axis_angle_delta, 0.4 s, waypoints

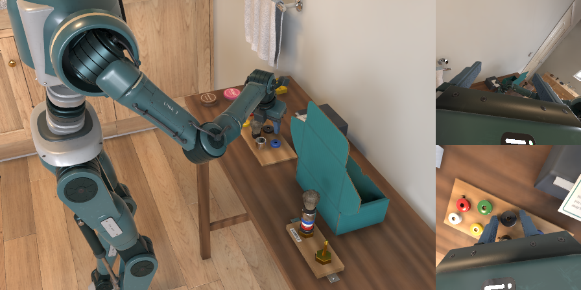R 542 -94 25, 26 21 -94, 58 -82 -2, 46. L 388 209 520, 65 -76 -7, -73 -64 23, 110. Base. Camera -71 -1198 962, 29 72 -63, 93 -38 -1

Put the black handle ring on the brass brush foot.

right position: 0.1 0.2 -0.4; rotation: 0.29 -0.94 -0.16 0.2; gripper: 0.6
left position: 0.0 0.0 0.1
base: -0.1 0.0 0.0
